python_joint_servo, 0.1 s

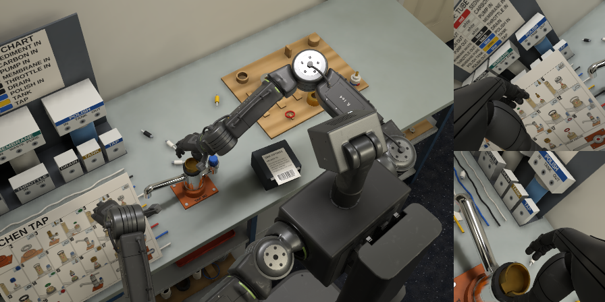R joints 106 4 -108 98 64 -67 91, 493 110 170, 0 0 -100, 97 23 0, 63, tips 13 1 104, 20 77 105, 5 77 105, -8 33 56, -18 33 50. L joints -67 80 94 125 86 -81 25, 394 411 301, 0 0 -100, -100 0 0, 81, tips 13 10 103, 18 -89 104, 3 -90 105, -11 -90 102, -24 -88 86. Torso joints 701. Base. Camera -263 628 1597, 42 -36 -83, -65 -76 1
right.servo_j([1.842, 0.070, -1.891, 1.716, 1.121, -1.165, 1.584])
right.gripper.move(0.063)
right.move_thumb(0.013, 0.001, 0.104)
right.move_index(0.020, 0.077, 0.105)
right.move_middle(0.005, 0.077, 0.105)
right.move_ring(-0.008, 0.033, 0.056)
right.move_little(-0.018, 0.033, 0.050)
left.servo_j([-1.169, 1.403, 1.642, 2.173, 1.508, -1.408, 0.441])
left.gripper.move(0.081)
left.move_thumb(0.013, 0.010, 0.103)
left.move_index(0.018, -0.089, 0.104)
left.move_middle(0.003, -0.090, 0.105)
left.move_ring(-0.011, -0.090, 0.102)
left.move_little(-0.024, -0.088, 0.086)
torso.move(0.701)
base.move(0.000, 0.000, 0.000)

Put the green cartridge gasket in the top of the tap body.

right.servo_j([1.843, 0.070, -1.891, 1.716, 1.121, -1.165, 1.584])
right.move_thumb(0.013, 0.000, 0.104)
right.move_index(0.019, 0.079, 0.105)
right.move_middle(0.005, 0.073, 0.104)
right.move_ring(-0.008, 0.034, 0.055)
